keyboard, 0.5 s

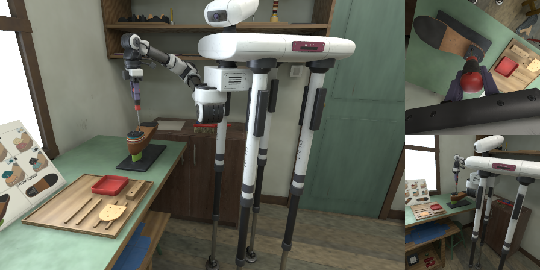R -294 191 999, 0 100 0, 53 0 -85, 31. Base. Camera 521, 1 35 94, 100 -2 0

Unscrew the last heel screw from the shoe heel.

> a2 r18 s1 e1 x10
